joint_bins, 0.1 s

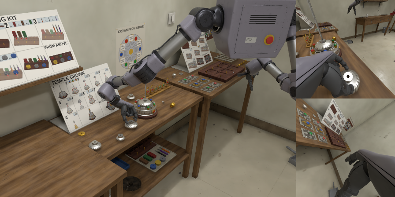R joints -34 8 138 149 63 -155, 308 -283 188, 12 -38 -92, 92 -30 25, 96, tips 15 -12 123, 26 105 124, 5 106 125, -16 106 122, -40 102 103. L joints -6 45 59 89 -87 -81, 197 503 39, -46 -20 -87, -53 85 8, 28, tips 15 -17 124, 23 -75 126, 5 -44 74, -11 -40 66, -27 -38 59. Torso joints 660. Base. Camera -1170 741 888, 87 -21 -45, -21 -98 5

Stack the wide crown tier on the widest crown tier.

128 128 128 128 128 128 255 128 128 128 128 128 128 128 128 128 128 128 128 128 128 128 128 128 127 128 128 128 74 128 128 128 128 128 128 128 128 128 128 128 128 128 128 128 128 128 128 128
